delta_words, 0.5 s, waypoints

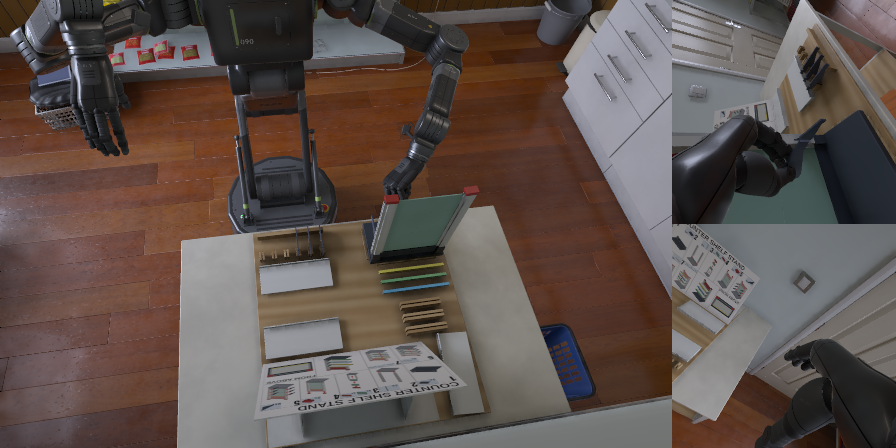R -389 664 574, 0 100 0, 15 0 -99, 96, tips 15 -12 123, 21 106 124, 4 106 125, -13 107 122, -28 104 102. L 216 982 597, 22 84 -50, 91 0 41, 0, tips 16 -41 124, 24 -54 125, 7 -54 125, -10 -42 56, -22 -42 51. Base. Camera 1981, 4 88 48, 100 -4 0

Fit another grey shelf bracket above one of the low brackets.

R right 1 tipaway 0 L right 102 up 6 away 9 tipnear 3 ccw 6 tipright 1t503481492i498508497m498509495r500501501l501500500 B500500500
